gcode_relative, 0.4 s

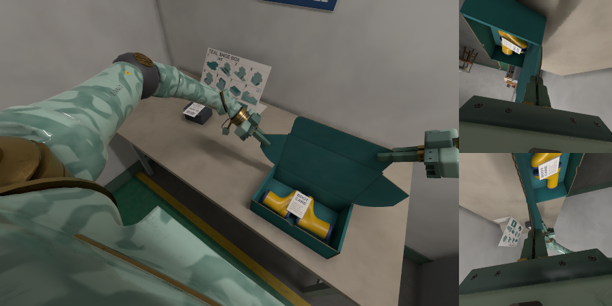R 569 -109 1110, 0 77 -64, -100 0 -1, 2. L 555 197 988, 17 -79 -59, 98 21 -1, 2. Base. Head 35 50. Camera 99 44 1473, 53 37 -77, 57 -82 0

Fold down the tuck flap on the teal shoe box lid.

T1 G91 G1 X-19.4 Y0.1 Z-6.8 A-0.4 B-22.3 C0.1 S3.1
T2 G91 G1 X0.0 Y0.0 Z0.0 A0.0 B0.0 C0.0 S0.0
